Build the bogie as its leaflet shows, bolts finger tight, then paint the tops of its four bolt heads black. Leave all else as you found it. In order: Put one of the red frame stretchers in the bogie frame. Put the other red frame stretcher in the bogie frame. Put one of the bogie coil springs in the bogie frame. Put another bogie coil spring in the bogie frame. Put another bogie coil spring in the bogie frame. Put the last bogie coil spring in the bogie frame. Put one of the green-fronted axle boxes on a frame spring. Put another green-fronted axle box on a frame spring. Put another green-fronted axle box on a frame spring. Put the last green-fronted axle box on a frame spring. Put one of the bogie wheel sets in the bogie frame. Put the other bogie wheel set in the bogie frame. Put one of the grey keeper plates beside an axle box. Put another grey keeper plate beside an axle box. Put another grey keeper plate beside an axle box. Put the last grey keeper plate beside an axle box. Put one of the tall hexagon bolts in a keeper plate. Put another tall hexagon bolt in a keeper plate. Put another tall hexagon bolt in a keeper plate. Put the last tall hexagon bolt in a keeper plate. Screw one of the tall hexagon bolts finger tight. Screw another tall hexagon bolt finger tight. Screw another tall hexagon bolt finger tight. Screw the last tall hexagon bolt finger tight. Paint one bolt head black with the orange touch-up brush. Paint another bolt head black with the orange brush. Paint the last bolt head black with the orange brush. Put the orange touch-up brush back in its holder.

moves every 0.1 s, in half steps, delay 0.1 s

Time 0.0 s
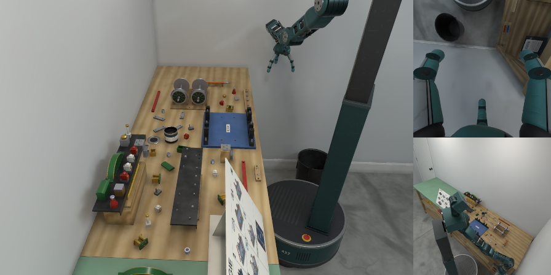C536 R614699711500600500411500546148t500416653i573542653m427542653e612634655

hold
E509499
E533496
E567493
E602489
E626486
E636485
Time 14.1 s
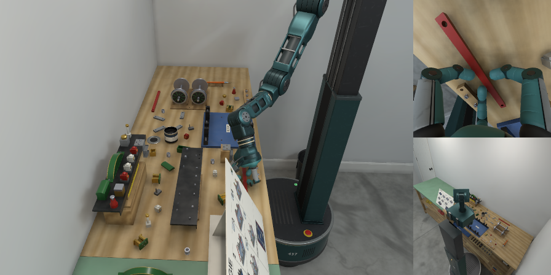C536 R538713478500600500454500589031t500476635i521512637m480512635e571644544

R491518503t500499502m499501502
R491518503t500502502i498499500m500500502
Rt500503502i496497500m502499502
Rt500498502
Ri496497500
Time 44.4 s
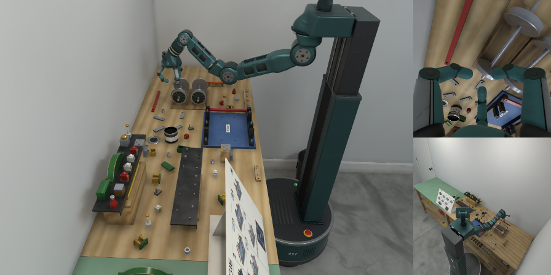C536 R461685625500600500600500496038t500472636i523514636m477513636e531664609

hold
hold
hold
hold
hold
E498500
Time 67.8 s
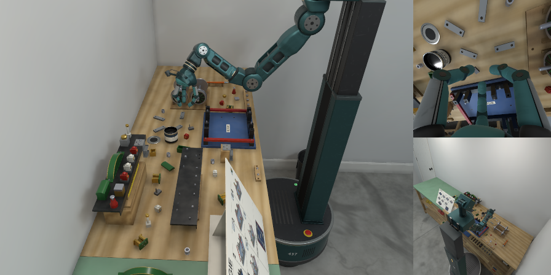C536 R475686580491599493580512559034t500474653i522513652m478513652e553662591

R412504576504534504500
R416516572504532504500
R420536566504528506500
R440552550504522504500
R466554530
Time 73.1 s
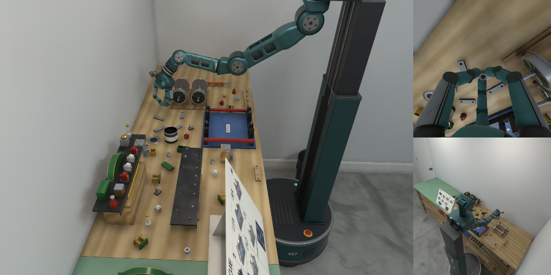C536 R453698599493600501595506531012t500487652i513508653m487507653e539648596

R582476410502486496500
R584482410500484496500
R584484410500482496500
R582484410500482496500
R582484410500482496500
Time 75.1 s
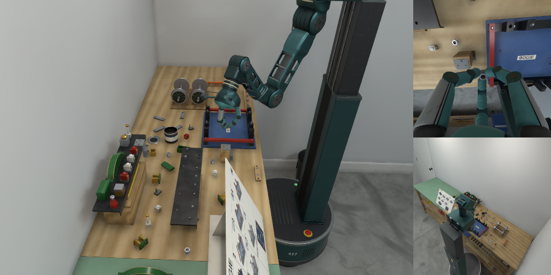C536 R521681524500600500560500580012t500487652i513508653m487507653e571670564

B500500497
B499500491
B499500482
B498500474
R500500502 B498500467
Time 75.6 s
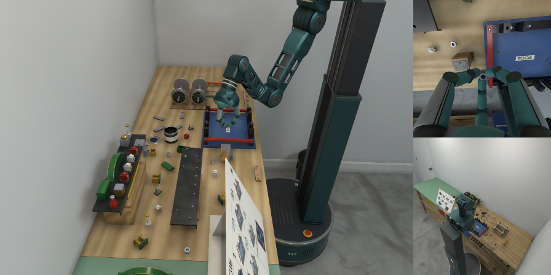C536 R520681528500600500562500578012t500487652i513508653m487507653e570670567

B497500461
R500500502 B496500455
B496500449
R500500502 B496500442
B495500437
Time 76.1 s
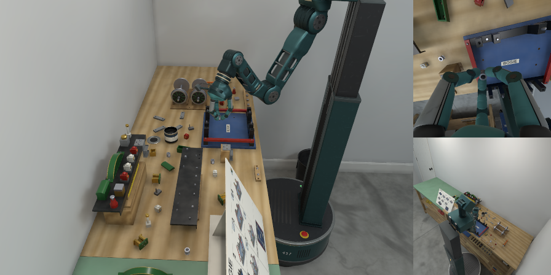C536 R514681542500600500572500569012t500487652i513508653m487507653e570670574

B494500432
B494500427
B495500423
B494500419
R499500503 B494501416
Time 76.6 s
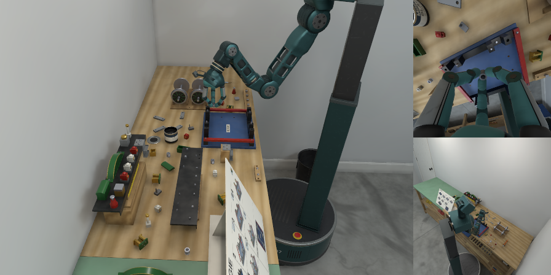C536 R510681571500600500587500550012t500487652i513508653m487507653e571670587

B493501413
B493501411
B493501410
B493501409
B493501409
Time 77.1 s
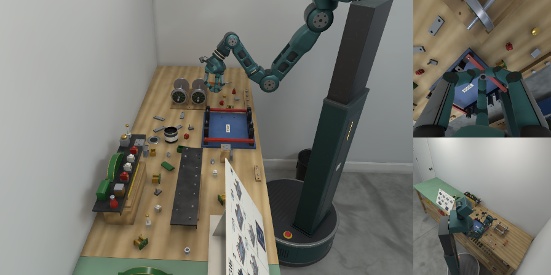C536 R514681606500600500598500521012t500487652i513508653m487507653e577670603

B493501410
B493501411
B493501413
B493501415
B494501418
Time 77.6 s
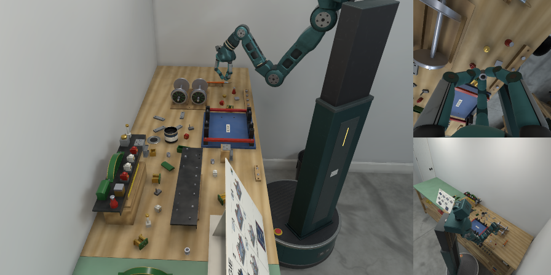C536 R531681642500600500599500486012t500487652i513508653m487507653e591670619

B494500422
B495500426
R498500499 B495500430
B495500434
B495500440
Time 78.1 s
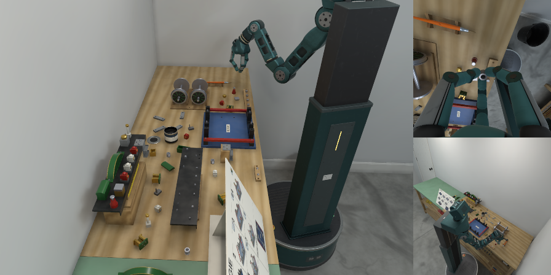C536 R550681663500600500593500463012t500487652i513508653m487507653e601670625

B496500446
B497500452
B497500458
B497500466
R498500498 B498500473
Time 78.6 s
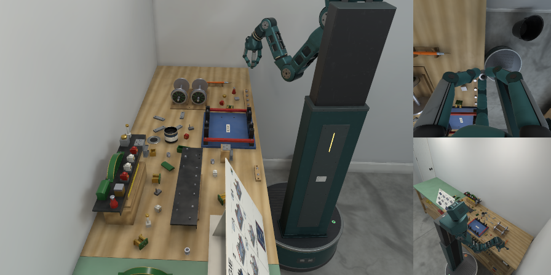C536 R568681676500600500584500446012t500487652i513508653m487507653e611670629

B499500480
B499500487
B499500494
B494500498
B483500500
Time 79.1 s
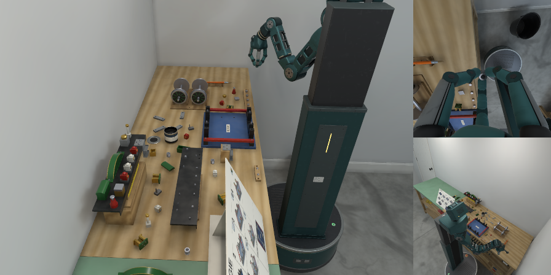C536 R574681679500600500580500440012t500487652i513508653m487507653e614670629

B469500501
B457500501
B447500501
B439500501
B434500501
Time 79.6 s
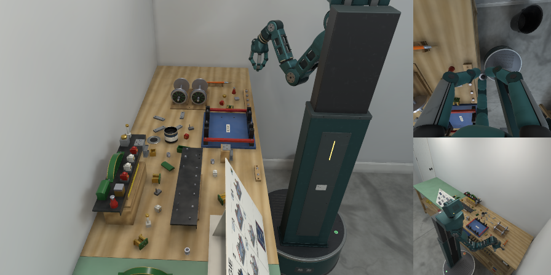C536 R573681663500600500580500441012t500487652i513508653m487507653e613670613

B433500500
B433500500
B437500500
B444500501
B454500500
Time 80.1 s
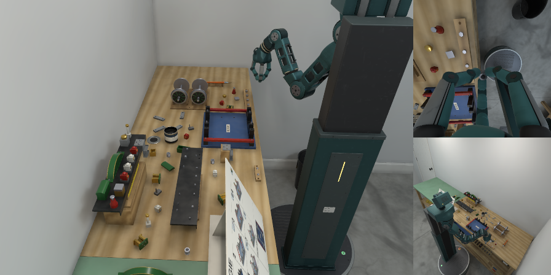C536 R571681626500600500581500441012t500487652i513508653m487507653e611670574

B465500500
B477500500
hold
hold
hold
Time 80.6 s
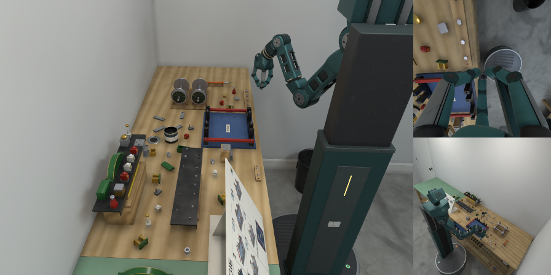C536 R570680612500600500581500441012t500487652i513508653m487507653e610670564

hold
hold
hold
hold
hold
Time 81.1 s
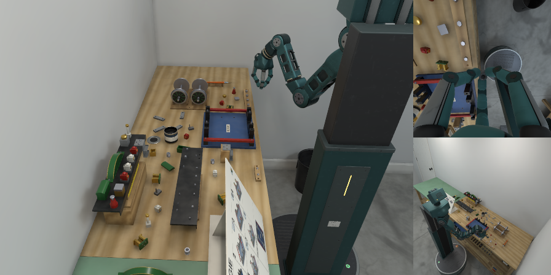C536 R570681613500600500581500441012t500487652i513508653m487507653e610670564

hold
hold
hold
E509500
E532500
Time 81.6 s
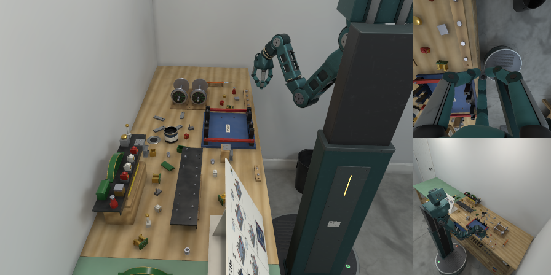C536 R570681613500600500581500441012t500487652i513508653m487507653e610670564

E565500
E600500
E628500
E645500
E649500
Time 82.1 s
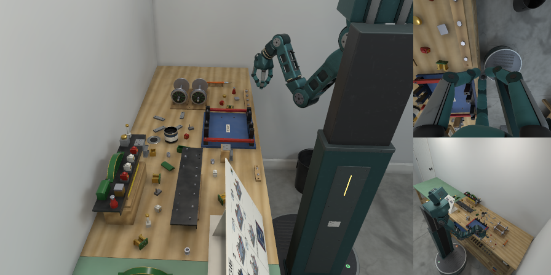C536 R570681613500600500581500441012t500487652i513508653m487507653e610670564

E639500
E616500
E583500
hold
hold
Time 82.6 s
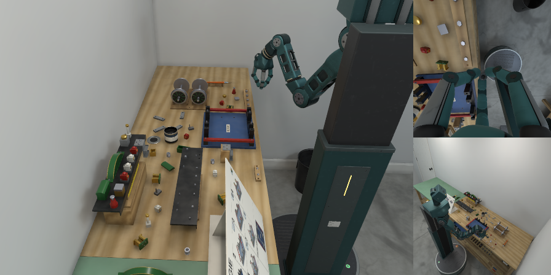C536 R570681613500600500581500441012t500487652i513508653m487507653e610670564

hold
hold
hold
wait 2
R483500489500494500500
R461500477501488502500
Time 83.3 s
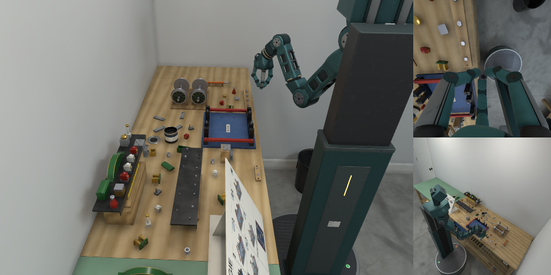C536 R570681613500600500581500441012t500487652i513508653m487507653e610670564

R432500463501480502500
R412500451501474502500
R399500444502470504500
R399498444502472504500
R399500444502472504500
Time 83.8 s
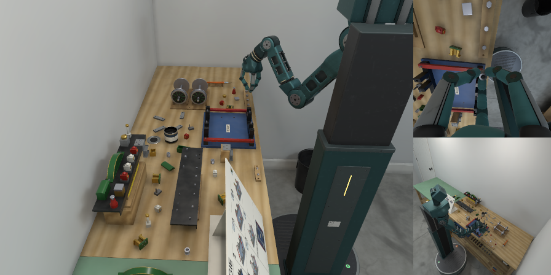C536 R550681602499600501591502459012t500487652i513508653m487507653e601668560

R401500443502474504500
R401500443502474504500
R400498446502476504500
R400500446502478504500i495497498m505499498
R402500445502478504500
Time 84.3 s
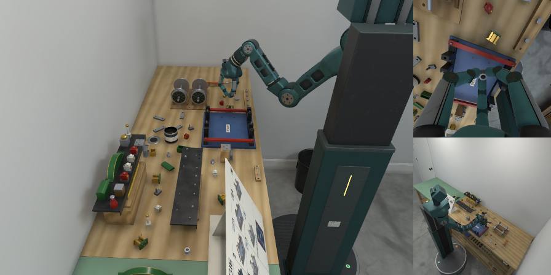C536 R527681589497600502598504478012t500487652i513508653m487507653e590664556

R404508444502480504500
R411518449502482504500
R443534468502488504500
R476542488
R497532499
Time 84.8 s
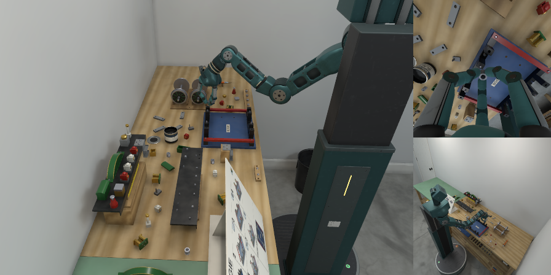C536 R504684577495600503600505495011t500487652i513508653m488507653e579657552

hold
hold
hold
R499504503t500502499i495497497m505499497
R497506504m505498497
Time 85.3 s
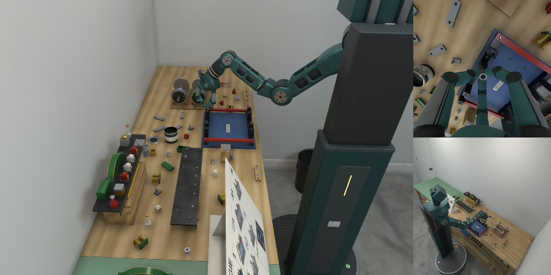C536 R504688577494600503600506495012t500487652i513508653m488507653e581659551

R499512503m505498498
R500516500t500503499m505498498
R502518499
R500512500t500502499i496498498m504499498
Rt500501500i499499500m501500500
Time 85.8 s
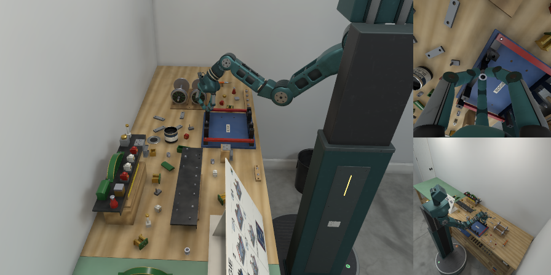C536 R503692577494600503600506495011t500487653i513508652m488507652e581659551

Rt500499500i501500500m499500500
Rt500498500i501501500m499501500
Rt500498500i502501500m498501500
Rt500497500i502501500m498501500
Rt500493500i505503500m495503500
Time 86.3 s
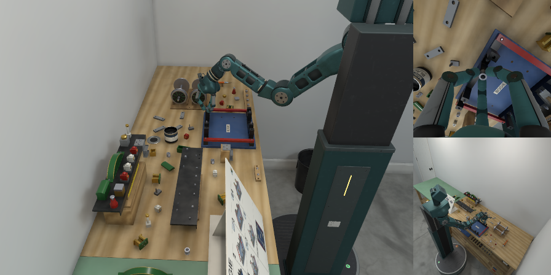C536 R503692577494600503600506495016t500485653i515509653m486508652e582659551

Rt500488500i509505500m491505500
Rt500488500i510506500m490506500
Ri507504500
hold
hold
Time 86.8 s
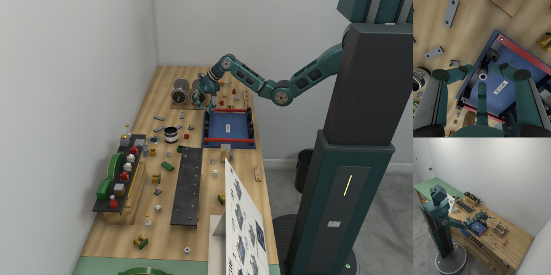C536 R503692577494600503600506495041t500471653i525515653m475514652e582659551

R502500499499500498500
R513500500496500493500
R522498500494500488500
R516498501
R507498501
